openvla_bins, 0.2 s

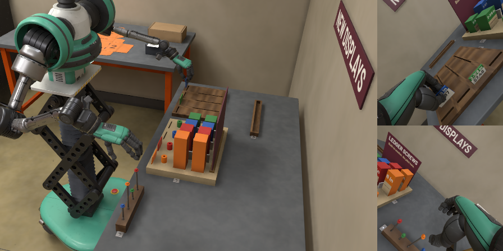R -200 91 1190, 20 82 54, 98 -16 -12, 65, tips 15 6 125, 21 87 126, 4 87 125, -12 87 122, -27 89 109. L -11 -250 2029, 18 82 54, -88 -12 46, 0, tips 17 -41 124, 21 -55 126, 5 -52 124, -13 -48 121, -28 -50 109. Base. Camera 1804, 5 -83 -56

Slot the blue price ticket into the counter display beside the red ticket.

128 128 128 128 128 128 175 128 128 128 128 128 128 128 128 128 128 128 128 128 128 128 120 142 94 133 134 122 1 128 128 128 128 128 128 128 128 128 128 128 128 128 128 128 128 128 128
